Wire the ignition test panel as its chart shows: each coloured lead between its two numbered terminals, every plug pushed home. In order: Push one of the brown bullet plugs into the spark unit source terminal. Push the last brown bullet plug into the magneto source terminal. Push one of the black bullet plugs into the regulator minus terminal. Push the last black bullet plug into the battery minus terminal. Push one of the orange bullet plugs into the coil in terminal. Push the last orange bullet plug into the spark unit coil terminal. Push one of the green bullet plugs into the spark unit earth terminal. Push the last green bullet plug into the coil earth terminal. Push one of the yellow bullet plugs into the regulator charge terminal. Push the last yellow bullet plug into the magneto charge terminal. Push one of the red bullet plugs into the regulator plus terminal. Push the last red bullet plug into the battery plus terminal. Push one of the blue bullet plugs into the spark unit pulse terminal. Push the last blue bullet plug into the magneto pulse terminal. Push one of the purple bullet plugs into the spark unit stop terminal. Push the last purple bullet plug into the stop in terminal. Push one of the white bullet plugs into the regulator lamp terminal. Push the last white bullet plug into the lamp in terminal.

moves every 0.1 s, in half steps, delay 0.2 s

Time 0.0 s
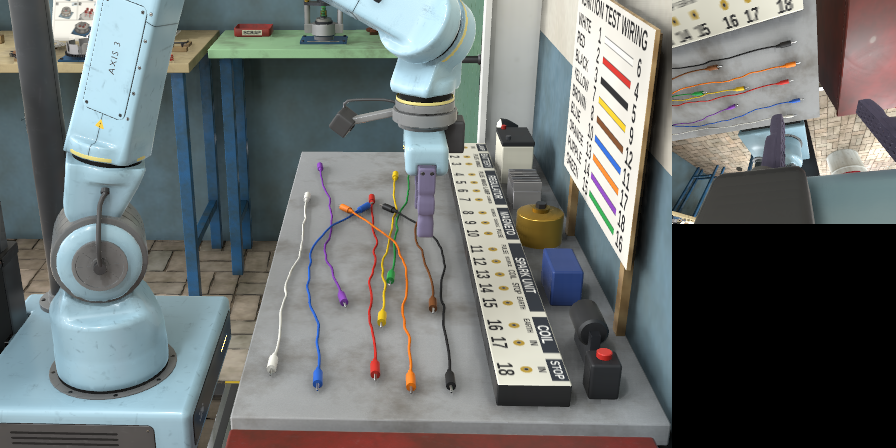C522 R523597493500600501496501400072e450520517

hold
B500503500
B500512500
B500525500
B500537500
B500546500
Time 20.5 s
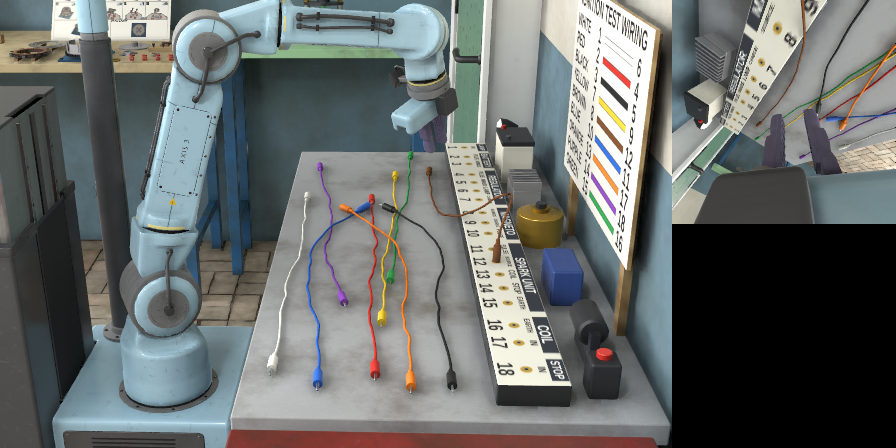C522 R541616621520594526430532436021e451570590

R512500581524522519500
R508502583523520521500
R508502583523520521500
R509502582524522519500
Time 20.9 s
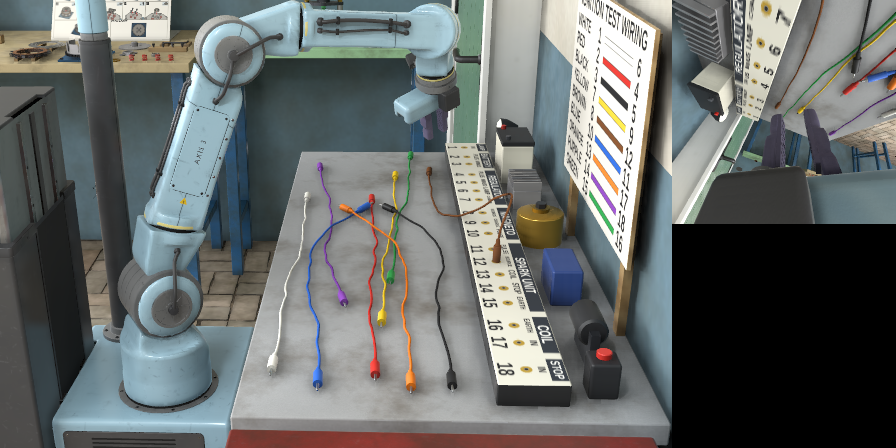C522 R543616639511591539416530454021e458573597

R509502582522522518500
R509512582522520518500
R509528577524520519500
R508546563524522519500
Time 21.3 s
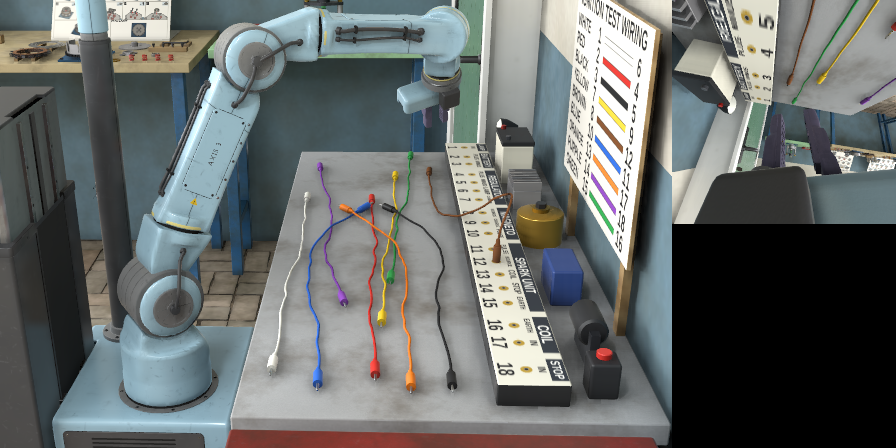C522 R545617657505585553406522473021e465577603

R504564543522522518500
R502574526522520518500
R502574510520518517500
R502564501516514513500
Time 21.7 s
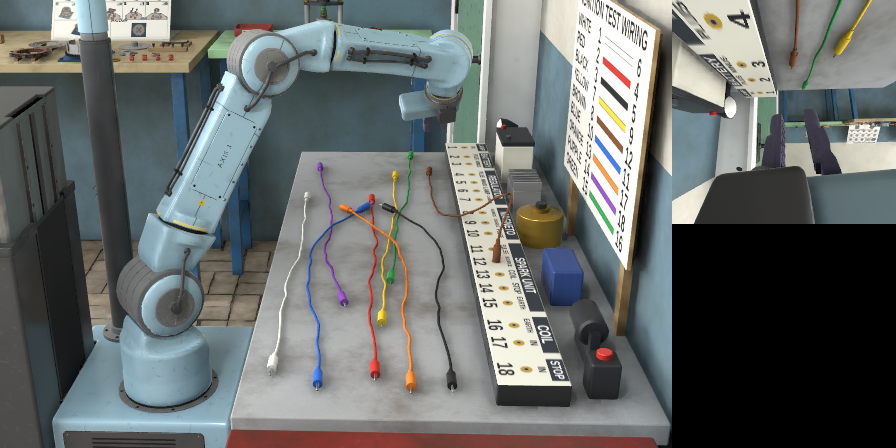C522 R546626672502575566401510492021e469580608

R501546498508508506500
R499528497504504502500
R498514499
hold
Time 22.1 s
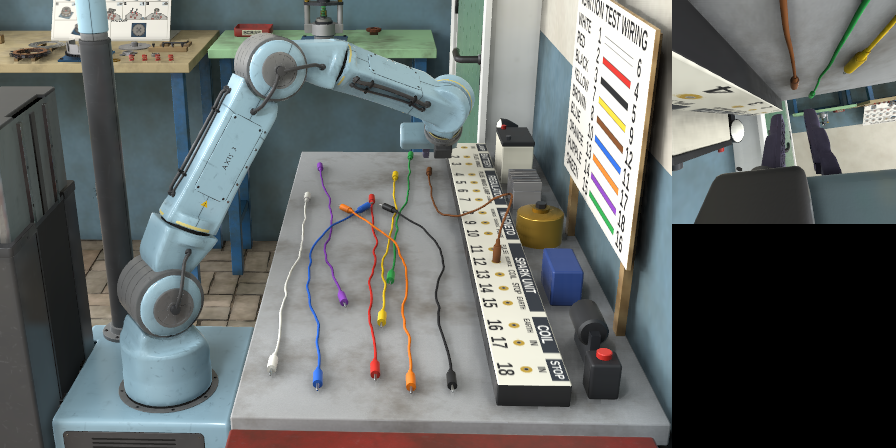C522 R546640673503568574400500503021e472581608

hold
hold
hold
R500508513500504500500
R496516529500506500500
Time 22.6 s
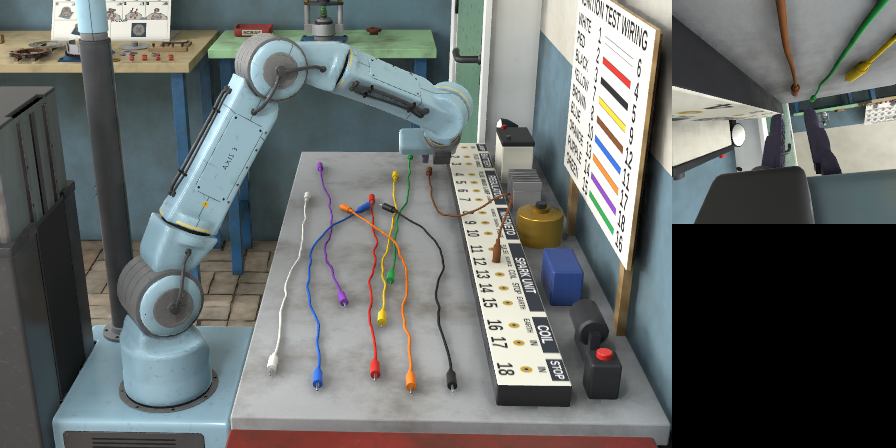C522 R546641673503567574400500504021e472581608

R494524542500508500500
R494528542500508500500
R495530531500506500500
R498528517500504500500
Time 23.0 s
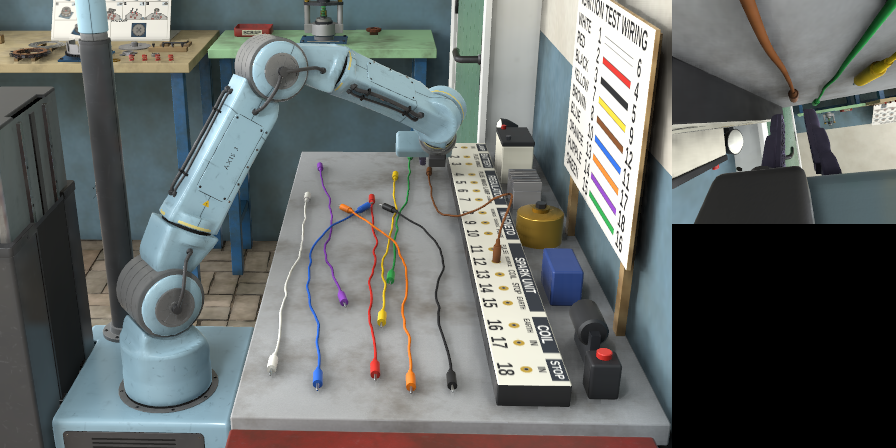C522 R545645680507567574400500509021e472582611

R498520508
R498514504
R500508500
hold
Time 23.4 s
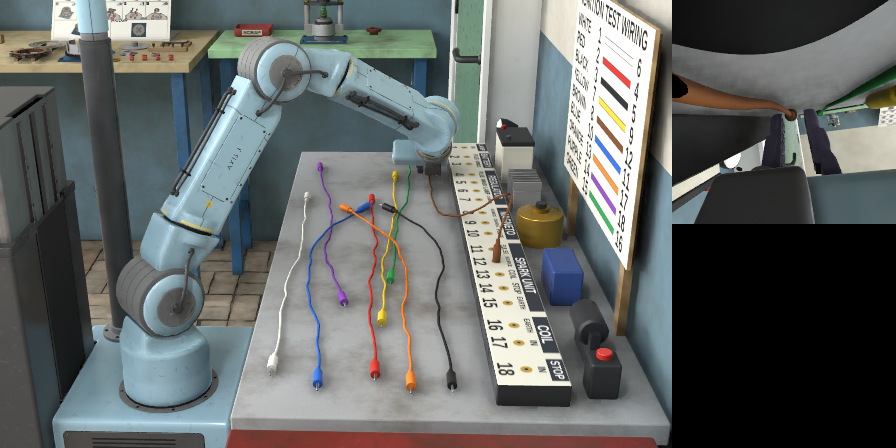C522 R545651683508567573401500511021e473583613

hold
R500506500500500500479
hold
hold
hold
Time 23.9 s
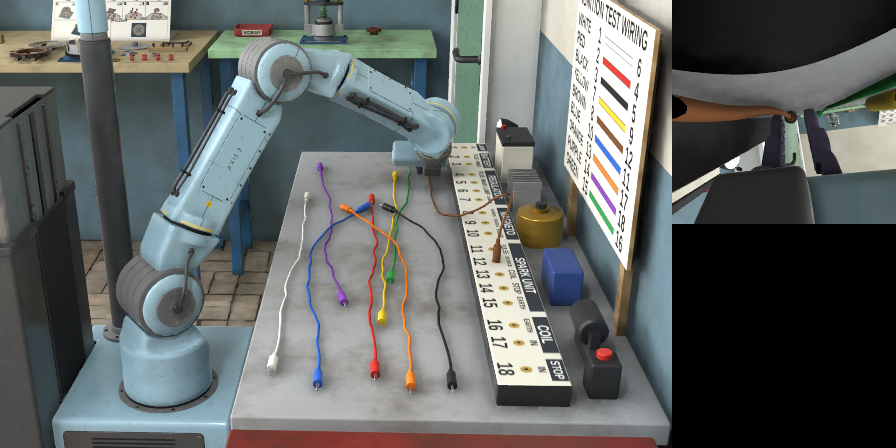C522 R545651684508567574401500511021e473584613

hold
hold
R503496499
R504482497
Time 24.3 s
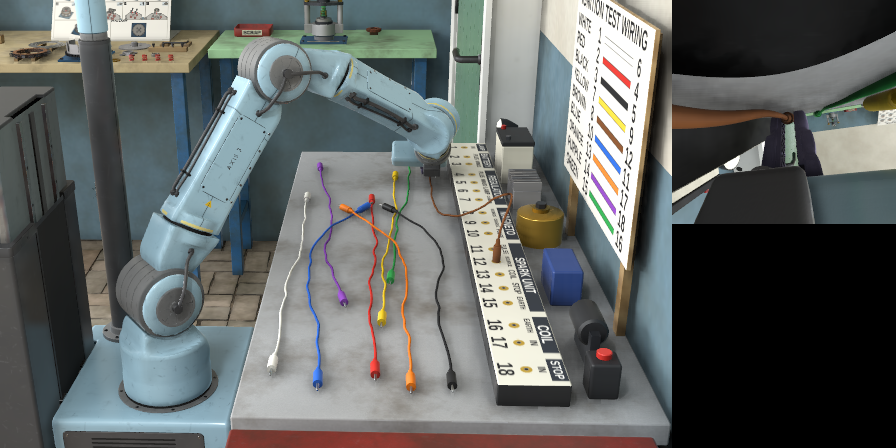C522 R544651684508567574401500511010e473584613

R499462497496496495500
R495446493488490489500
R493438492482484486500
R492436489479480484500
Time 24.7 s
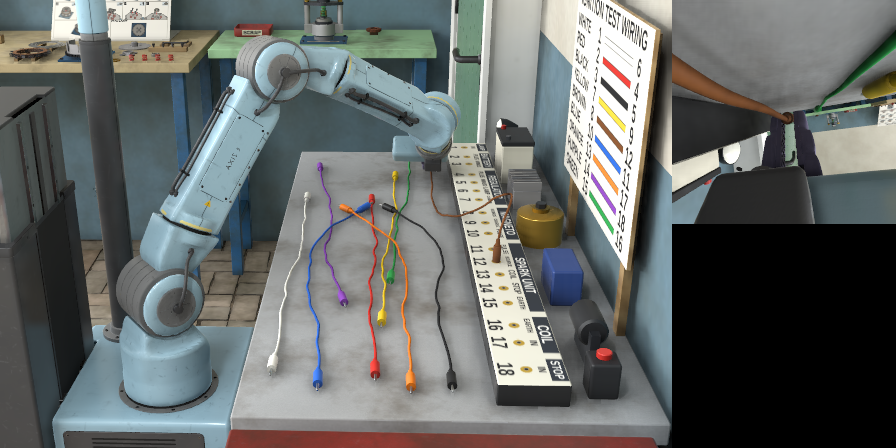C522 R545647683508568573400501510010e472583613

R491438486478478482500
R491438484476478481500
R490440477476478481500
R487446468478478482500
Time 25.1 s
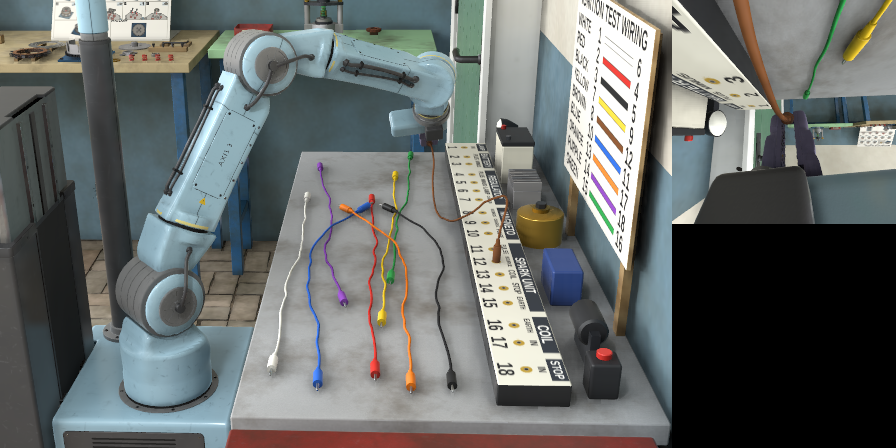C522 R543633681507577563401514494010e467580612

R487454457478478482500
R485462451476478481500
R485472447476478481500
R485478442476478481500
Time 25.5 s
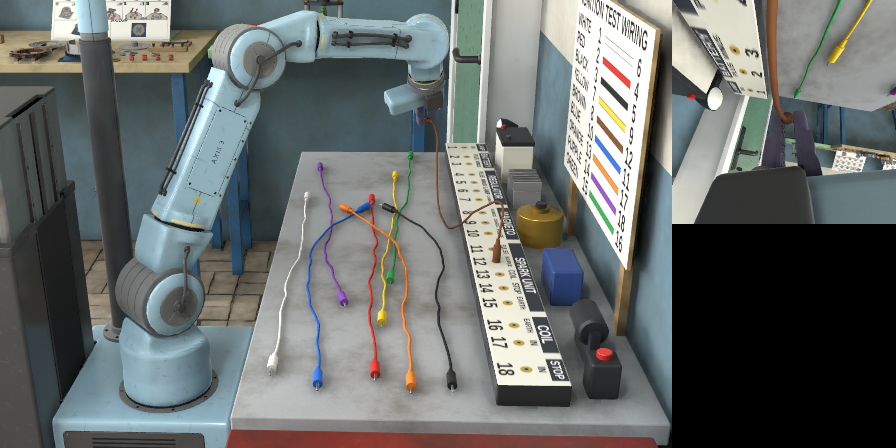C522 R540621673510586551407526474010e463577610

R487484439478478482500
R486490441478478482500
R485492438476478481500
R485490438476478481500
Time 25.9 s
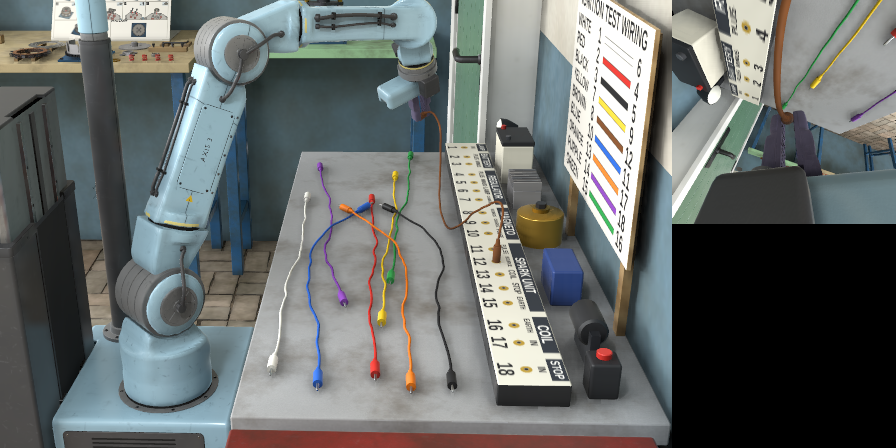C522 R537616661516591538418533454010e456574604

R486490436475480482500
R485490438475480482500
R487492439476478481500
R491492436476478481500
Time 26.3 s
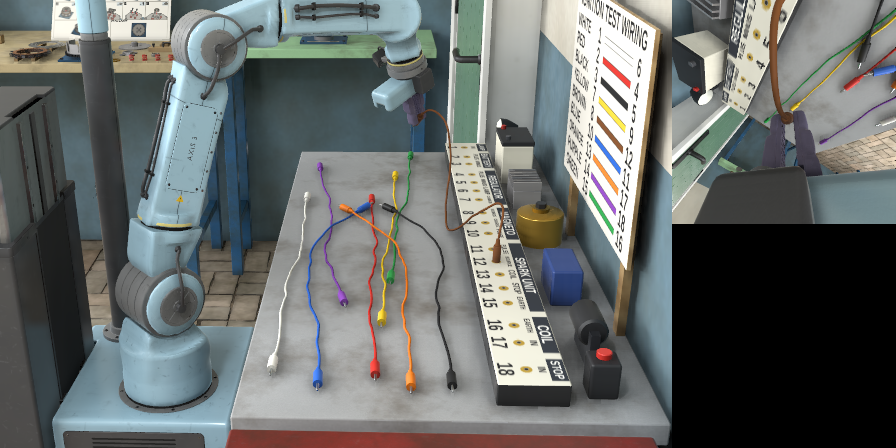C522 R534614647524594525432535436010e449570598

R495494436478480482500
R499494438478478482500
R504496437476478481500
R513500437476478481500
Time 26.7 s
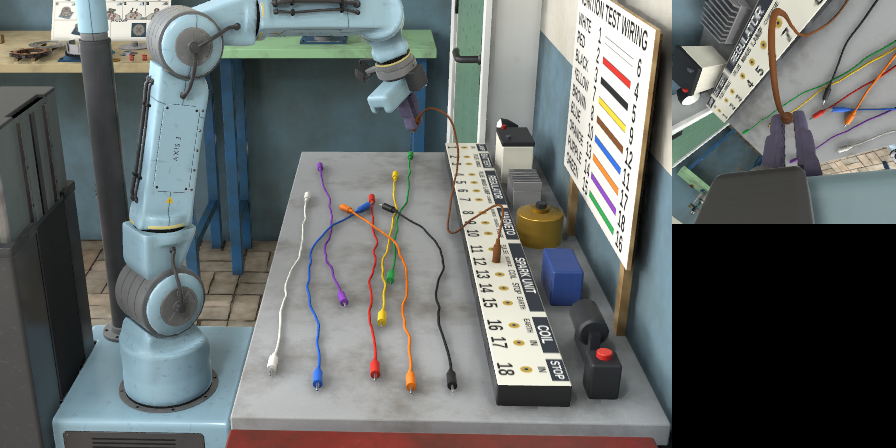C522 R532612633535593513449531420010e441568591

R524506445478478482500
R534514452478478482500
R542524463476480481500
R548532473477480479500
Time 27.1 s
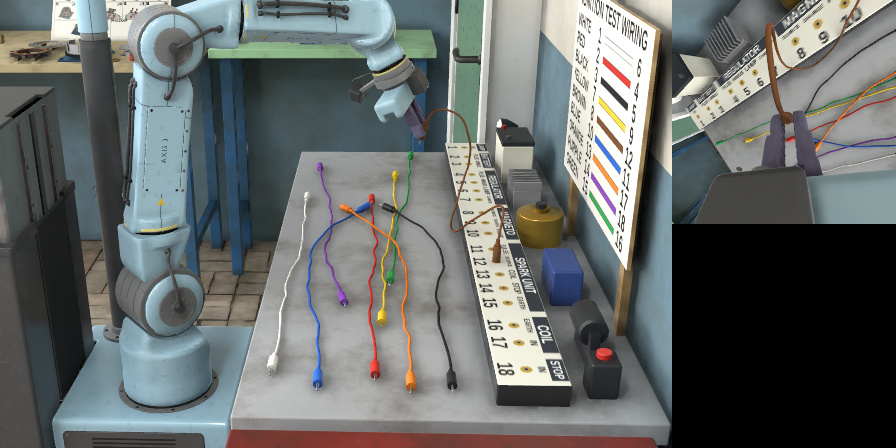C522 R535612620546588505468522408010e436567586

R551536484479478480500
R550540490476478481500
R552546496482482484500
R557554499489490490500
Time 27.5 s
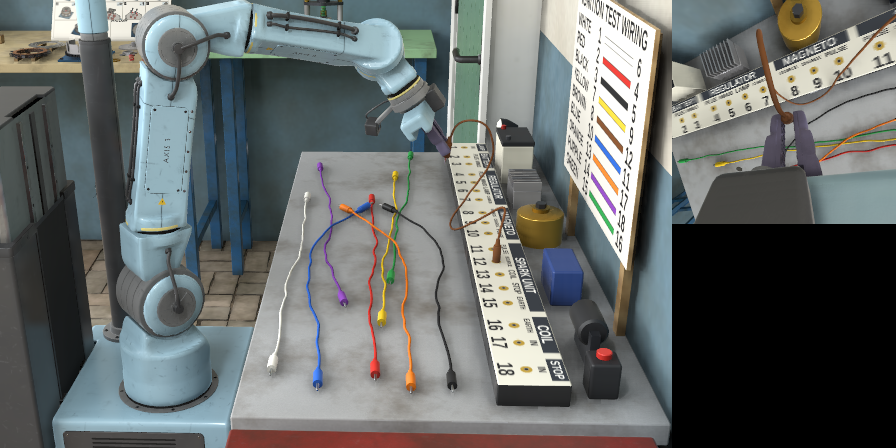C522 R545619613559581499486509401010e438567587

R553554498496496495500
R538548500
R521536500e525508522
R509524500
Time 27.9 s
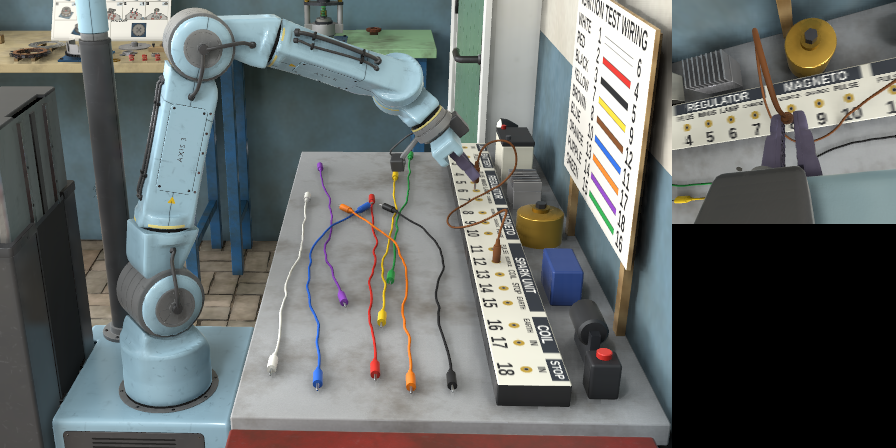C522 R557630613565576497496500400010e448569593

R502510501
R501506498
hold
hold
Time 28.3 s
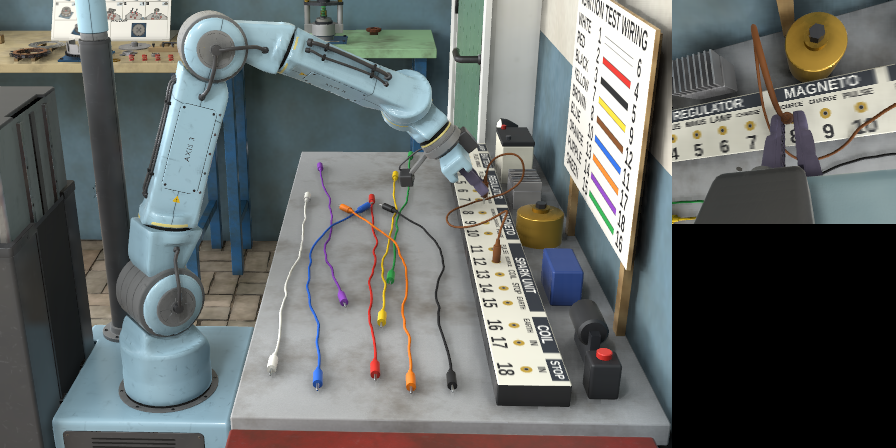C522 R560635612565576497496500400010e451570596

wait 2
R500508500
R497514501
R497514501
R498512499
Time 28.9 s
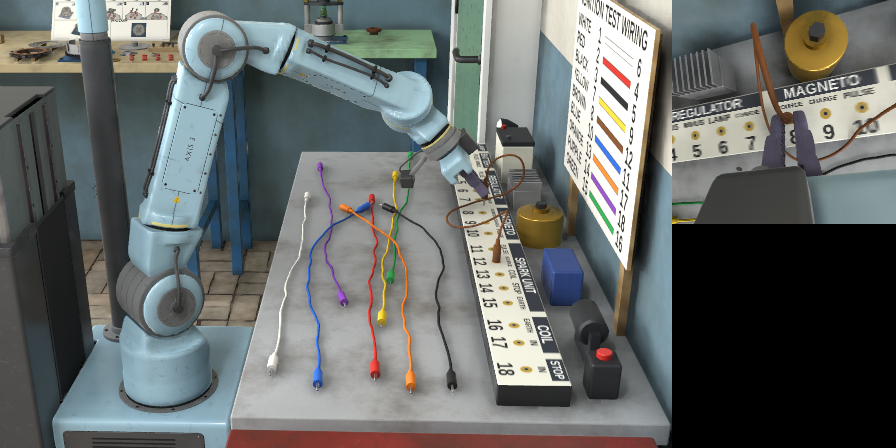C522 R560637612565576497496500400010e452570596

R501512498
R500510500
R500510500
R502512501
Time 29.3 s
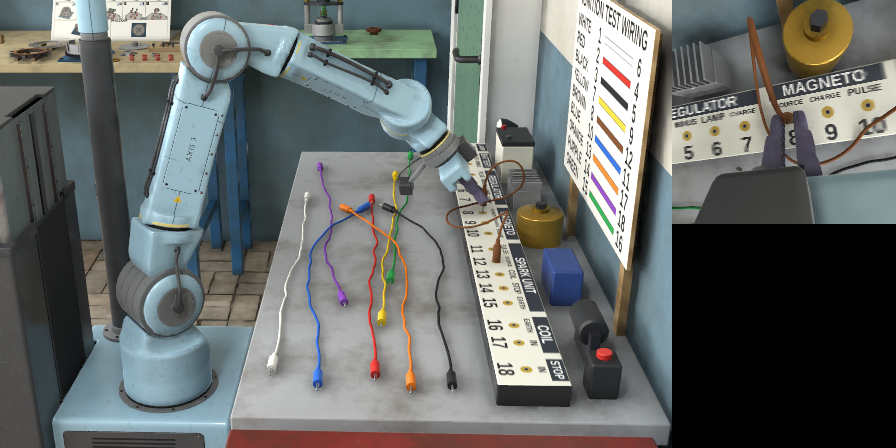C522 R560639612565576497496500400010e452571597

hold
hold
hold
R502508501
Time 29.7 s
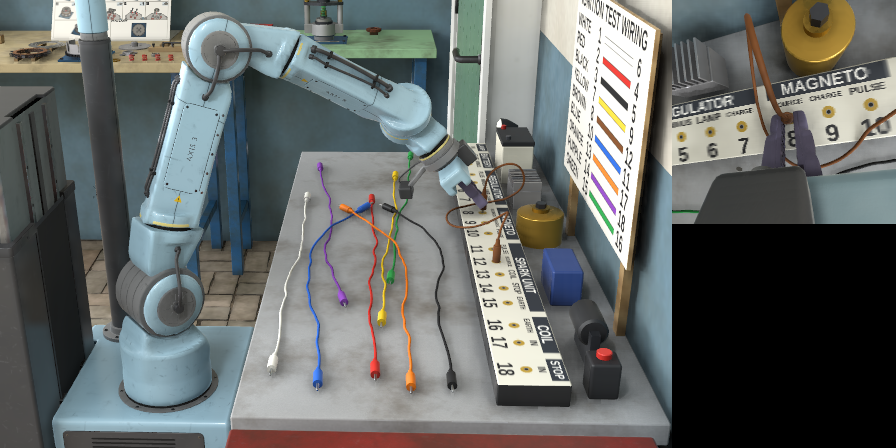C522 R559641612565576497496500400010e453571597

R502514501
R502520501
R502524501
R502524501
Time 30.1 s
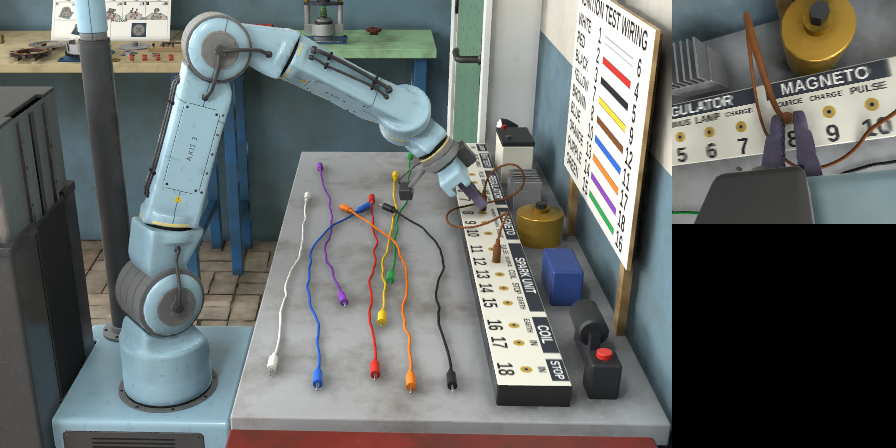C522 R559641612566575497496500400010e453571597

hold
R502518501
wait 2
R502510501
R502504501
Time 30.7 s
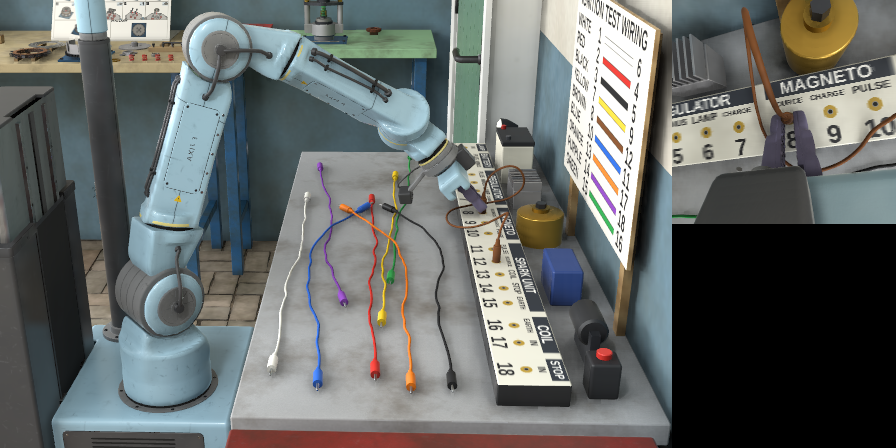C522 R559643612567574497496500400010e453571598

R502500501
R502498501
hold
hold
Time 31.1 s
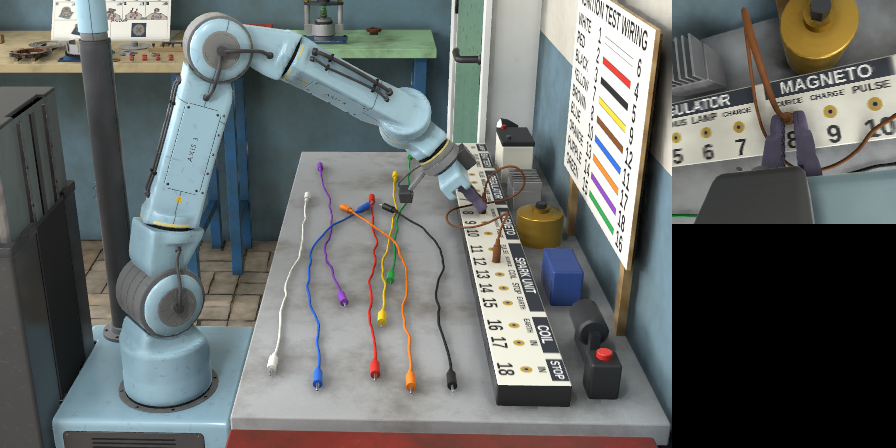C522 R559643612566575497496500400010e453571597

R500498500501498498510
hold
R500498500500500500500
hold
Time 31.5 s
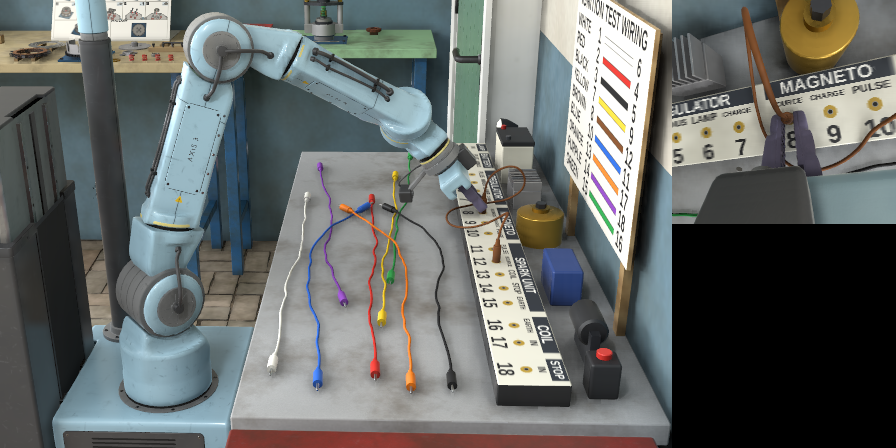C522 R560643612566576498496500400011e453571597

R499500502
R497500505
R490496506
R482490504
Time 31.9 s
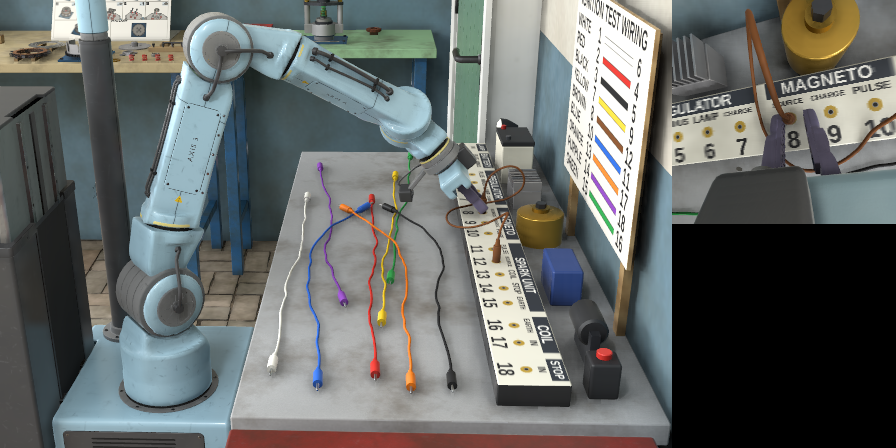C522 R559642613566576498496500400020e453571597

R470478502
R458460503
R454450501502504505500
R462452500506508514500
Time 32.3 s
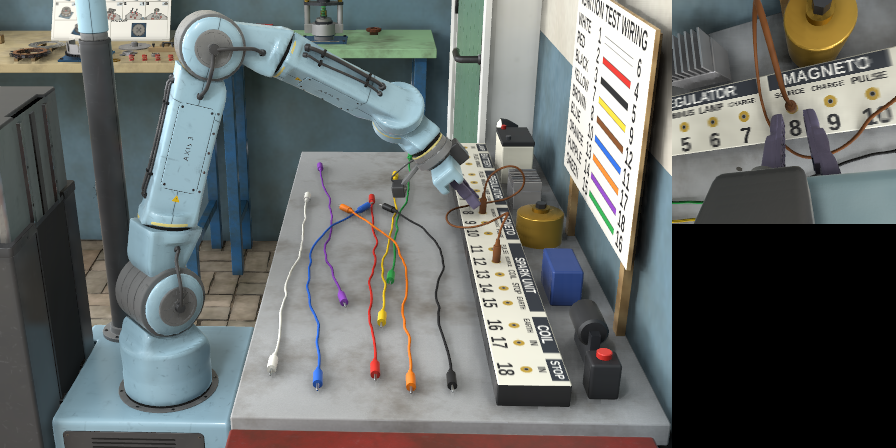C522 R555640613566576498496500400020e449570596

R470460502511510522500
R475468500514512525500
R480474503515514528500
R480474503515514531500
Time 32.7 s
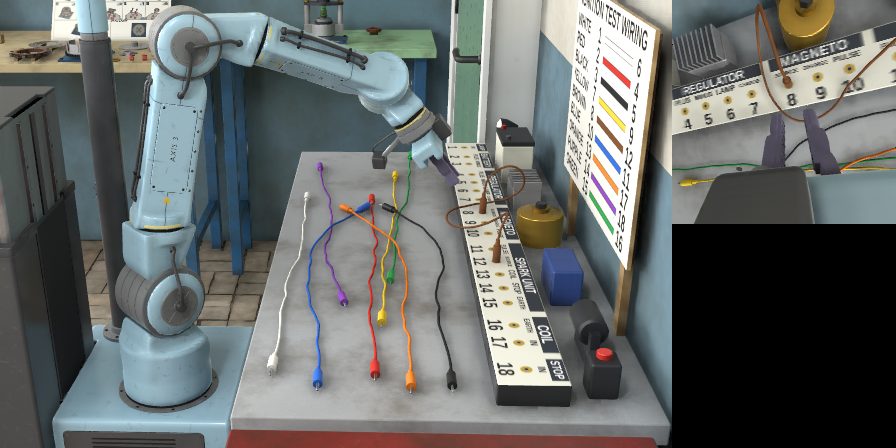C522 R547629614558581498491504401020e442568590

R479474505515514531500
R479476505515514531500
R479480509515514531500
R478480511516514529500
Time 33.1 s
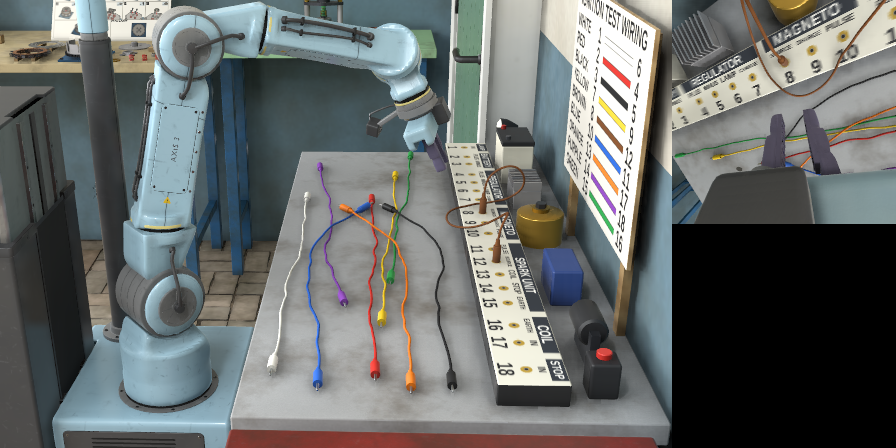C522 R542623614539592503479512403020e443568591

R476482515516514529500
R476488519515514531500
R479494523515512531500
R482500525516514529500
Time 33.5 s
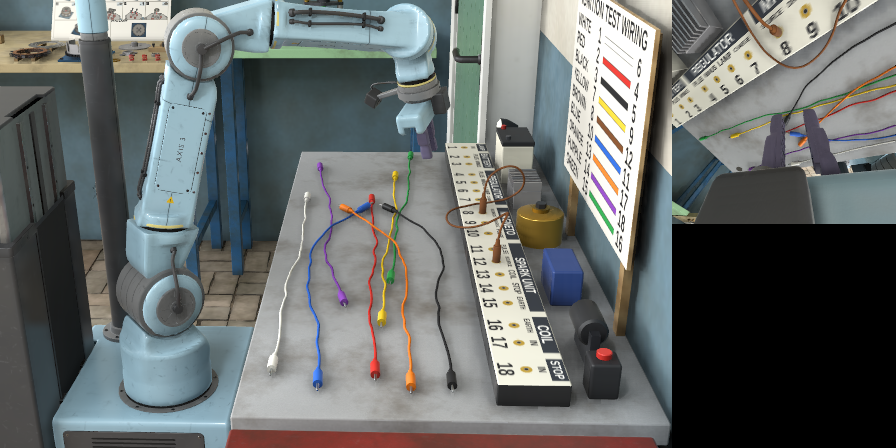C522 R536619617519598511465517408020e447569592

R484510526515514528500
R485518524514514530500
R489522521515514531500
R492528516516512529500
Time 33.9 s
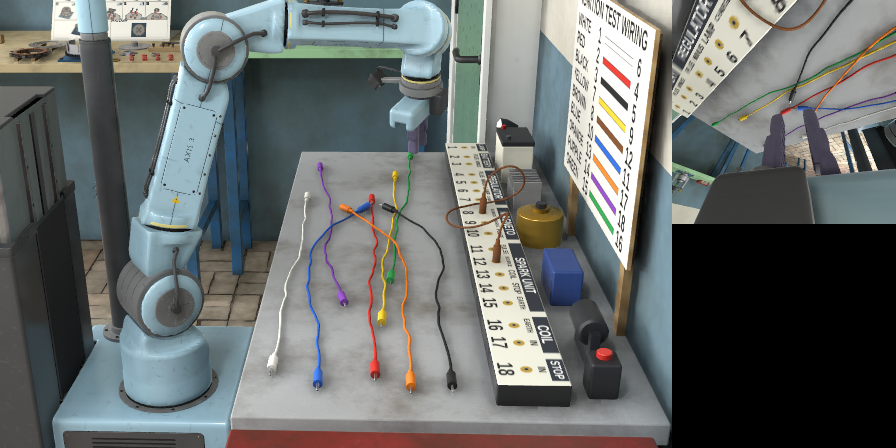C522 R532618622499598521452518414020e453571595

R493532512516512529500
R495532509515514528500
R496534507515514528500
R495534504516514529500
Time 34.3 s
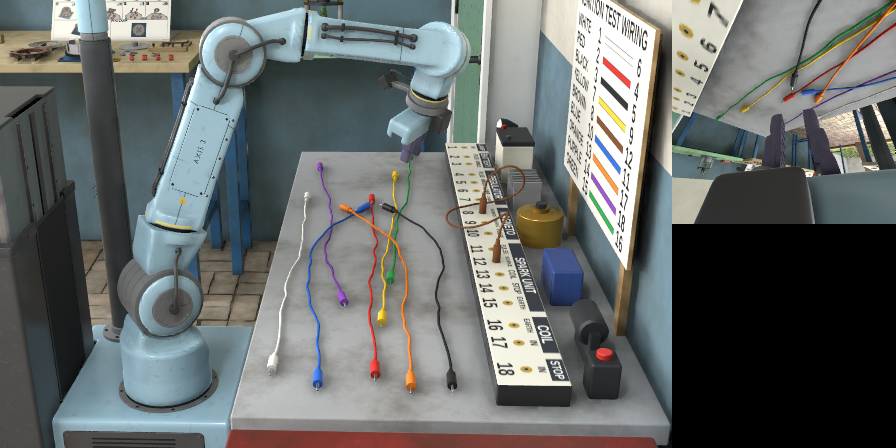C522 R530624626480592533440515422020e460573597

R498536504516514529500
R499536502515514528500
R500534500515514528500
R500532500514512525500
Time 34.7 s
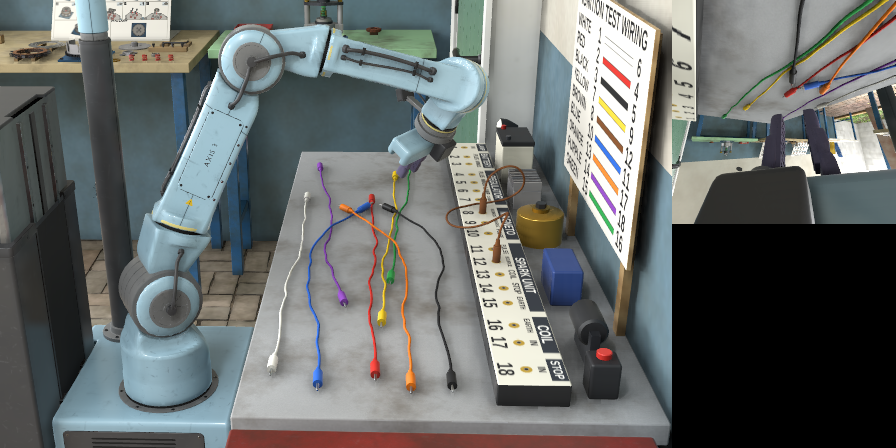C522 R529632627465581546429509431020e467576597

R500528500510508519500
R498526499505506512500
R498520499503502506500
R500510500
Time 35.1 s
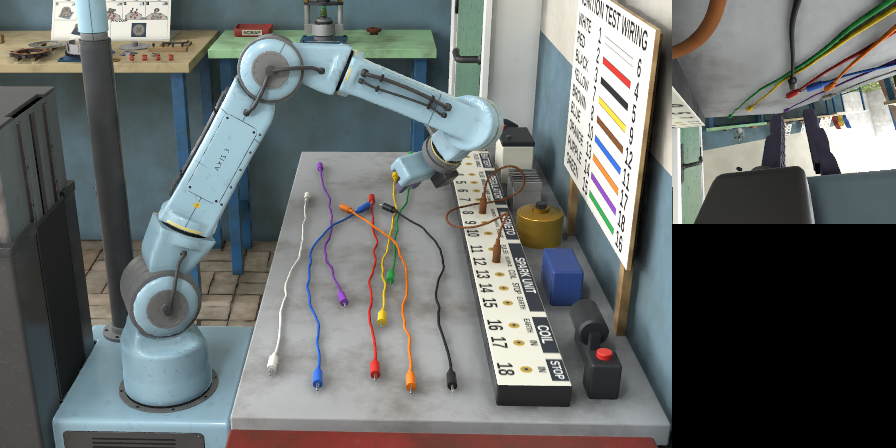C522 R529639627456569557422502438020e474579597

R500504500500500500500e503504508
R500502500
hold
R501500498
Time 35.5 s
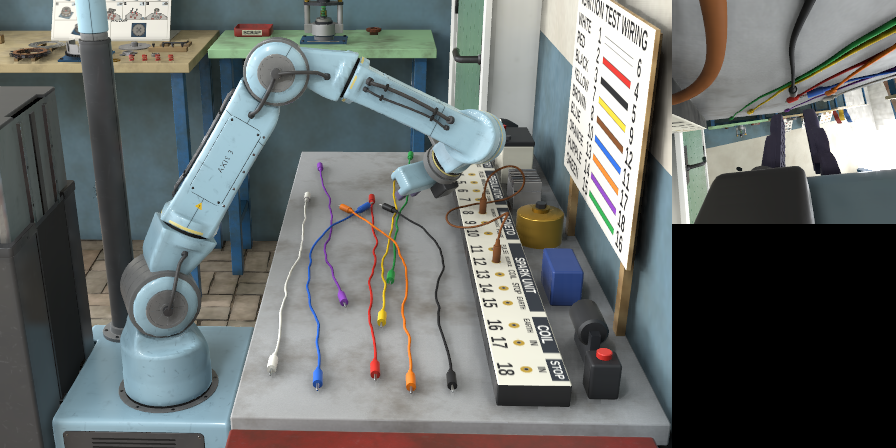C522 R529641627455567559421500439020e475580598

hold
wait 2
R488508514500502500500
R478518529500504500500
R472526535500506500500
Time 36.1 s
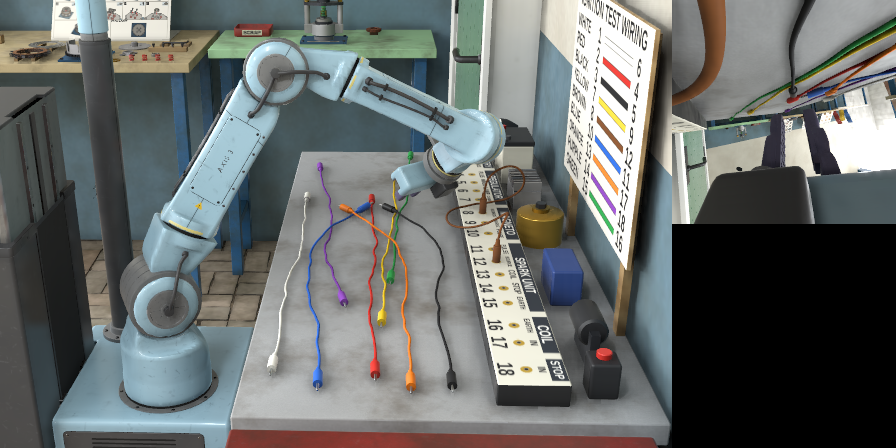C522 R529642627455567559421500439020e475581598

R472528532500506500500
R481524524500504500500
R490520511
R494512499
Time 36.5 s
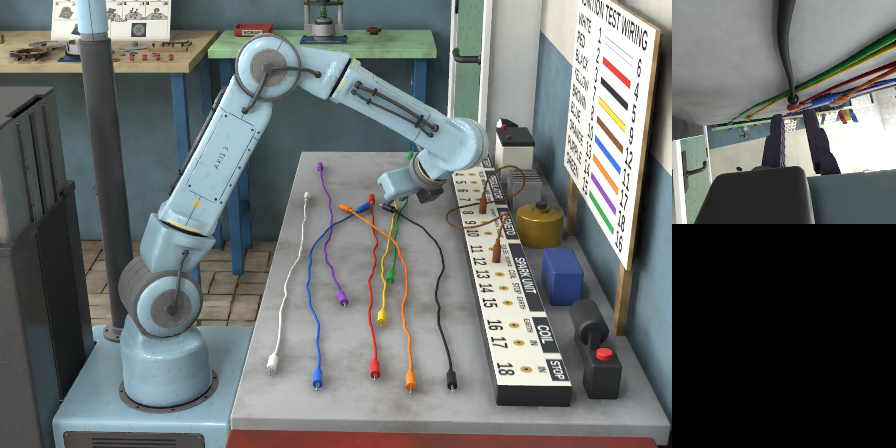C522 R524647634457567560419500442020e471579601

R489504494
R489502492
R490502493
R496506495
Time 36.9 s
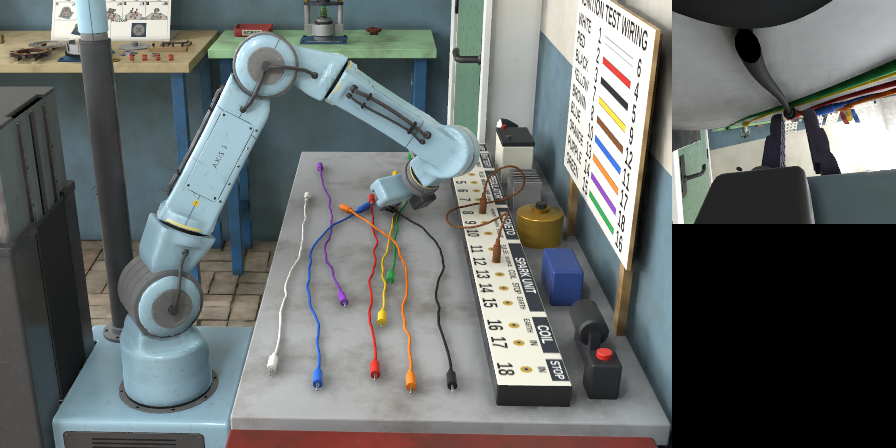C522 R521650635457567561418500442020e470579601

R498508499
R500508500
R500506500
hold
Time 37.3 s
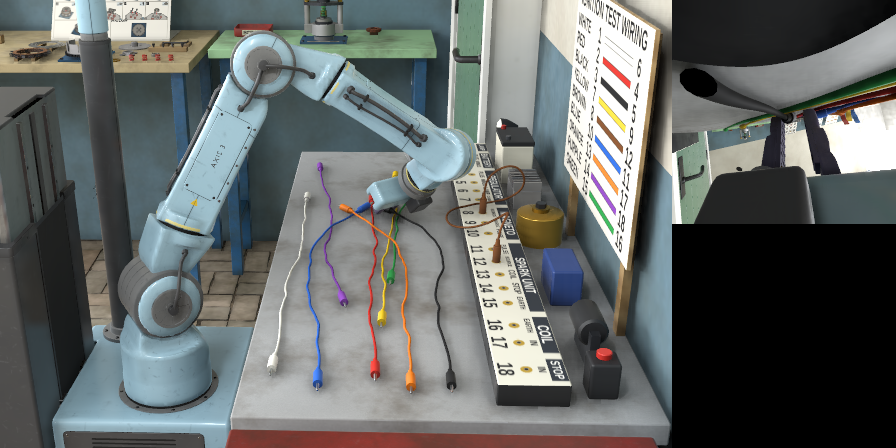C522 R520651634457567561418500442020e470578601

hold
hold
R500508500498500499490
R500508500498500499490
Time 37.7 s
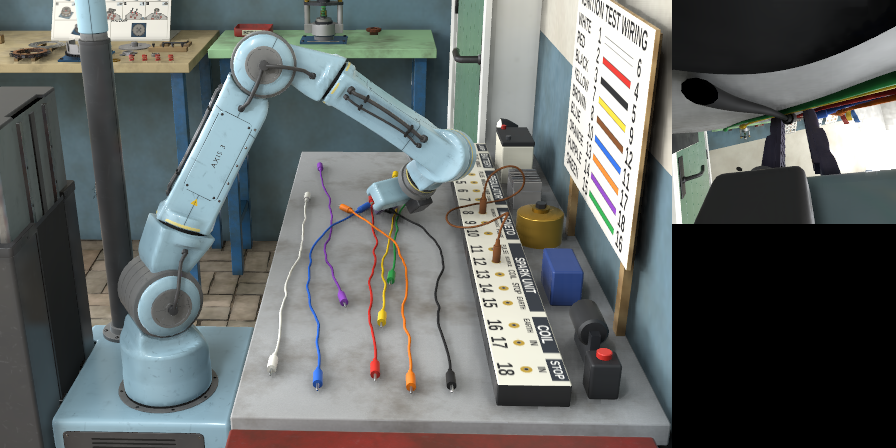C522 R520651633457567561418500442020e470578601

R500508500498500499490
R501508503500500500495
R501508503500500500495
R501508503498500499495
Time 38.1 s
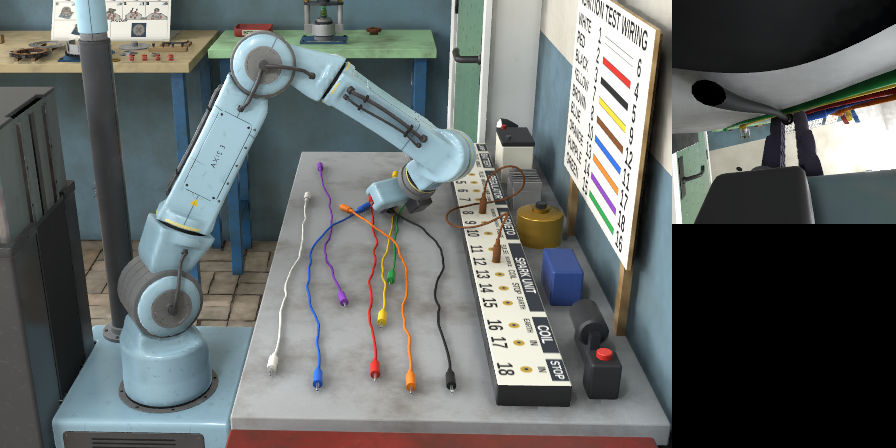C522 R520651633457567561418500443011e470578601

hold
hold
R501498503
R501484503
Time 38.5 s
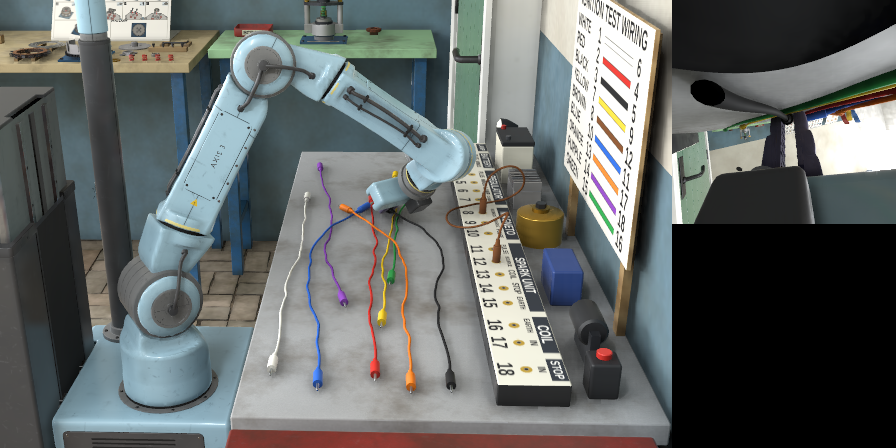C522 R520651633457567561418500443010e470578601

R503466504497496494500
R506458505492492485500
R508458506488488476500
R508458506485486472500
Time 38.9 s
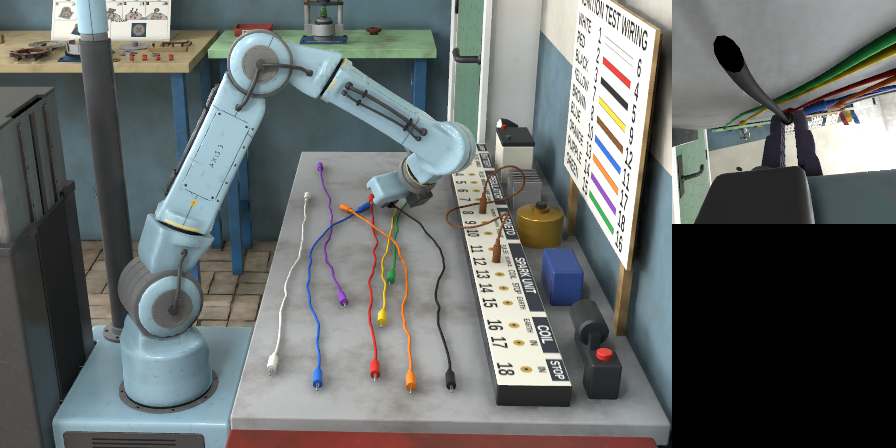C522 R520647634458569559419501442010e468577600

R507458508484484471500
R509458509482484470500
R511458510483484468500
R511460513485486469500
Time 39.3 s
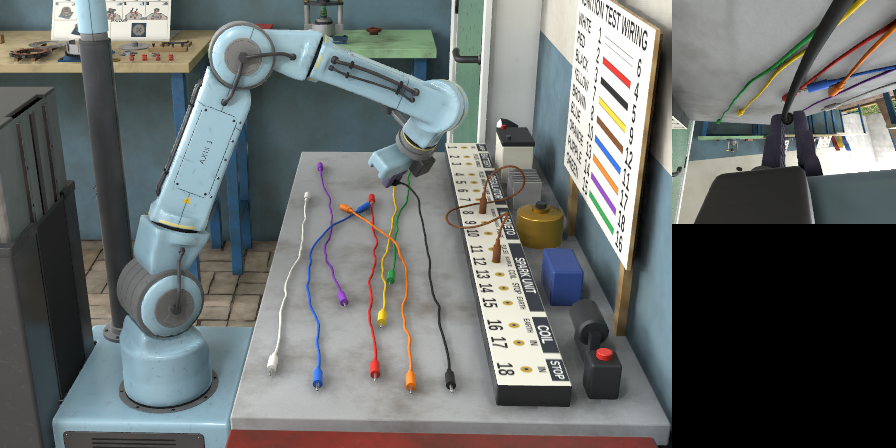C522 R522638635467582547427509433010e461574600

R513462514485486469500
R517464516484484471500
R519464519482484470500
R521466520483486468500
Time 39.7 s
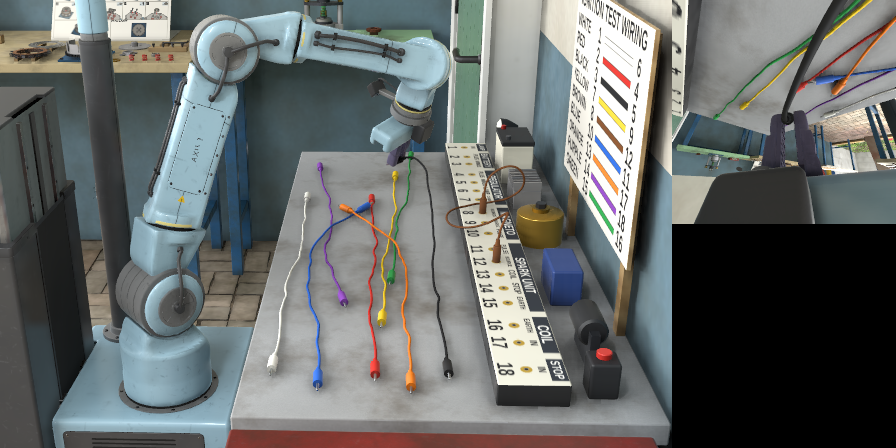C522 R524629638483593534438517423011e455572600

R520470522485484469500
R524474524485484469500
R525476525483484468500
R528480524482486470500
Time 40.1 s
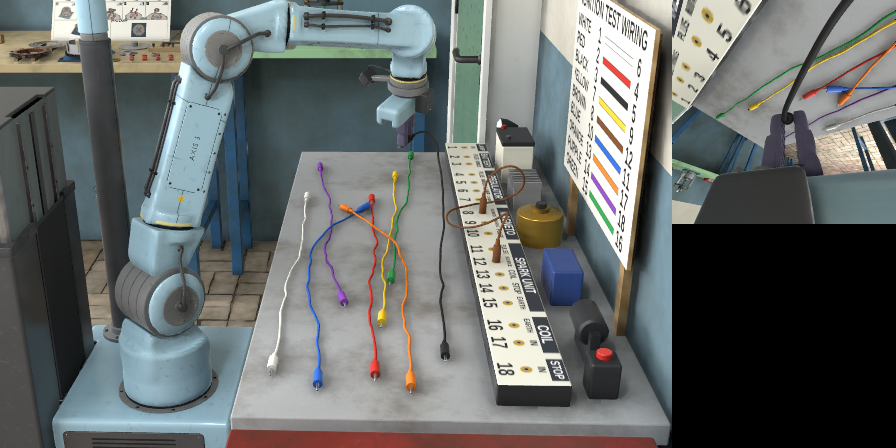C522 R529621642502598520452519414011e452572601

R533484524484486471500
R536492521485484469500
R537500515485484469500
R539508512483486468500
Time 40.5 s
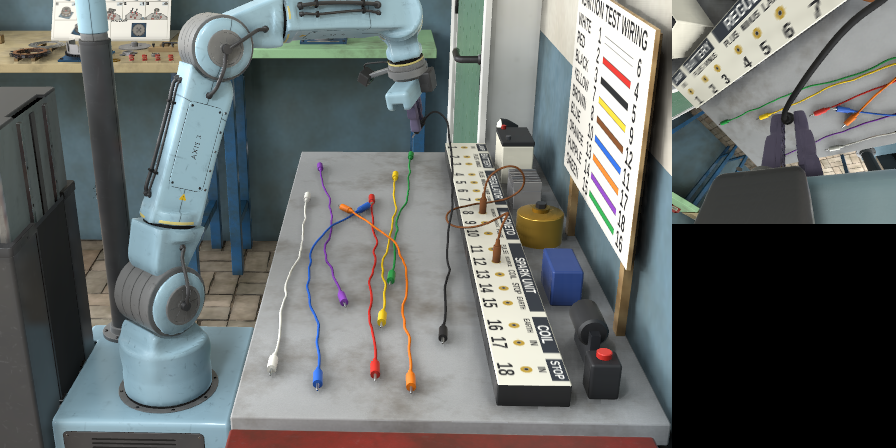C522 R535617648523597509467517407011e451572605

R540514510483486468500
R537518506485484469500e492502516
R535524503485484469500
R532526499484484471500
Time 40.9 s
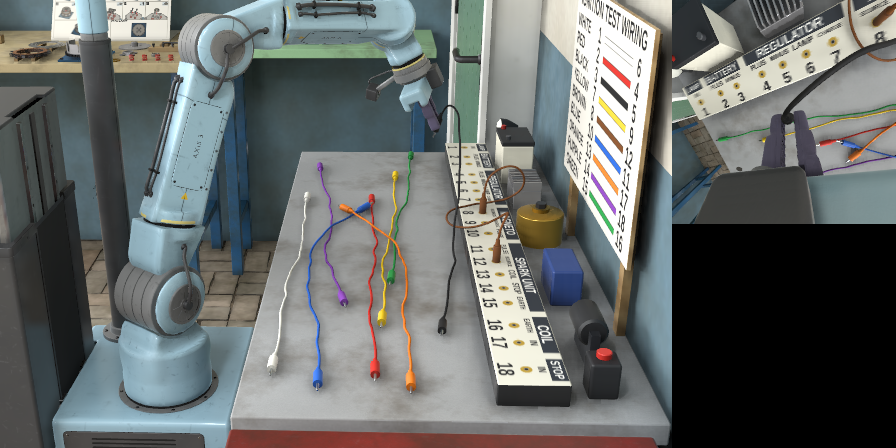C522 R544618651545590501482511402011e451573608

R540536496486488475500
R549548497491492484500
R549554497496496491500
R536548496
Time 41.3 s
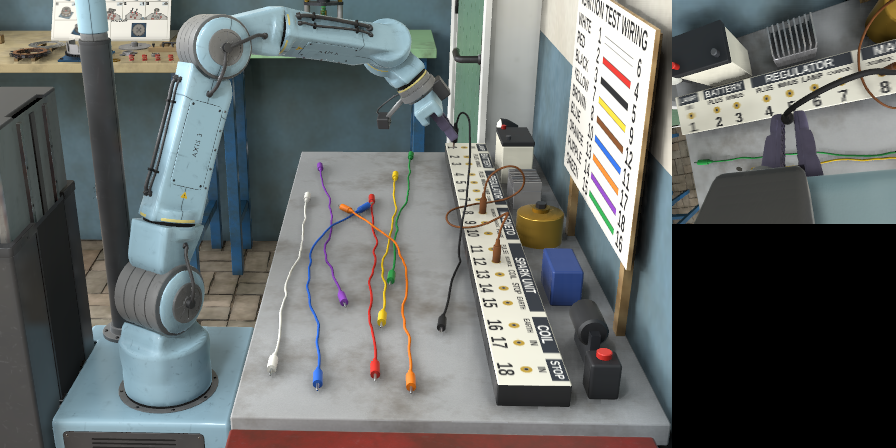C522 R552624651563578498494502400011e450574611

R520536497
R508524497
R503512499
R500506500
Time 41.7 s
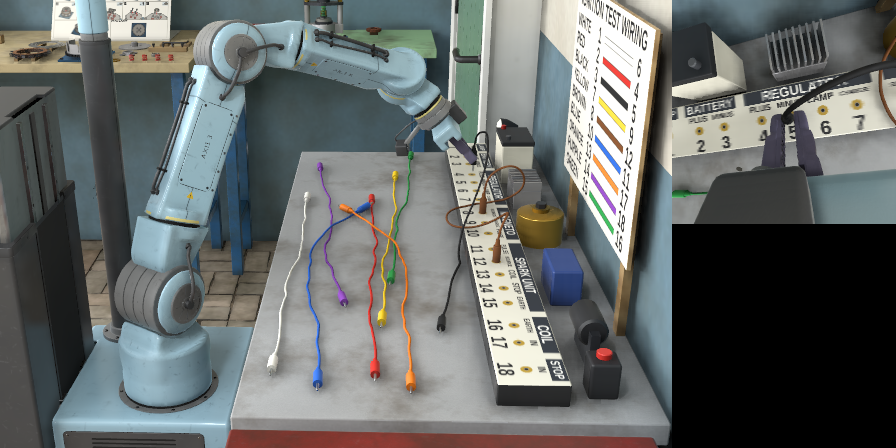C522 R560635650566575498496500400011e456577616

hold
hold
hold
hold
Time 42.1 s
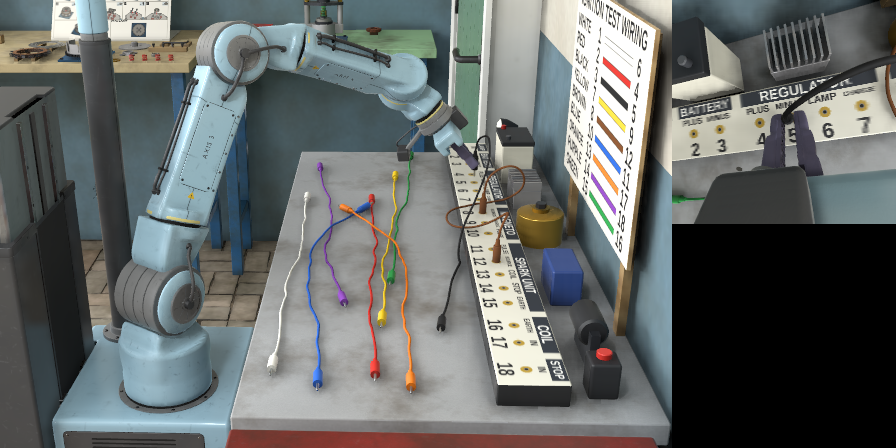C522 R560636650566575498496500400011e456577616

R501506498
R501512498
R502514501
R500512500
R500510500
R500510500
